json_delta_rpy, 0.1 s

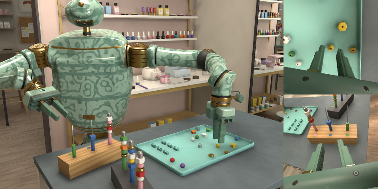R 554 25 141, 39 77 -50, 89 -45 1, 30. L 468 554 41, -1 0 -100, 95 31 -1, 26. Base. Camera 1378 374 410, -97 -9 -23, -9 100 -1

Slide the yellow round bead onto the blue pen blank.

{"left": {"position": {"x": -0.5, "y": -0.2, "z": -5.9}}}
